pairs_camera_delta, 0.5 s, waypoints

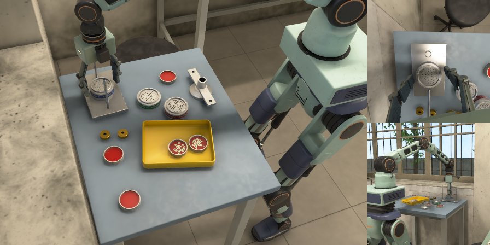R -252 -118 1207, -6 62 78, 79 -44 41, 92. Base. Camera 929, 5 -63 -78

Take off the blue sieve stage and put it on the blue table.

position x=+0 y=+1 z=+1 rotation rx=+0.0 ry=-0.1 rz=+0.0 grip=-28 | base forward=+0 left=+0 turn_left=+0.0
